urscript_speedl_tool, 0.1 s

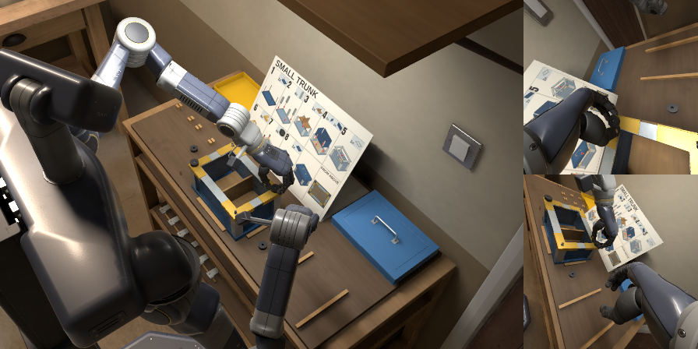R 66 1004 664, 0 100 0, 25 0 97, 34, tips 15 22 124, 23 71 126, 7 72 125, -10 40 66, -21 39 59. L 34 1085 887, -1 100 1, -97 -1 24, 15, tips 16 -31 124, 25 -62 125, 6 -61 124, -10 -40 59, -21 -40 54. Base. Camera 1222, 0 76 65, 100 0 0

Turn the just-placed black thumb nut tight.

speedl(in_tool([0.003, 0.003, -0.001, 0.00, 0.00, 0.00]), a=5) # right
rq_move(164) # right
set_thumb([0.000, 0.000, 0.000]) # right
set_index([0.000, 0.000, 0.000]) # right
set_middle([0.000, 0.000, 0.000]) # right
set_ring([0.000, 0.000, 0.000]) # right
set_little([0.000, 0.000, 0.000]) # right
speedl(in_tool([0.000, 0.000, 0.000, 0.02, 0.00, 0.90]), a=5) # left
rq_move(253) # left
set_thumb([0.001, 0.030, 0.010]) # left
set_index([0.000, -0.010, 0.000]) # left
set_middle([0.000, -0.009, 0.000]) # left
set_ring([0.000, 0.000, 0.000]) # left
set_little([0.000, 0.000, 0.000]) # left
set_base([0.000, 0.000, 0.00])
